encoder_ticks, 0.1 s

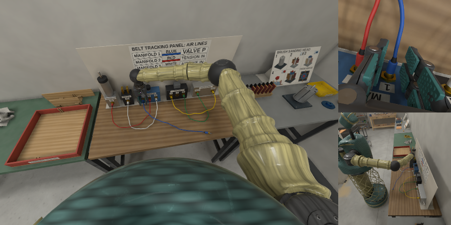R joints 86 8 74 77 -91 -73 64, 777 161 68, 0 0 -100, -11 99 0, 31. Torso joints 783. Base. Head -3 53. Camera 124 -4 783, 60 -3 -80, -5 -100 0
3021,2138,2891,2930,1012,1220,2780,31,783,0,0,2048,2016,2650

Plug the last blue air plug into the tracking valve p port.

3036,2151,2888,2970,1012,1219,2840,31,783,0,0,2048,2017,2650
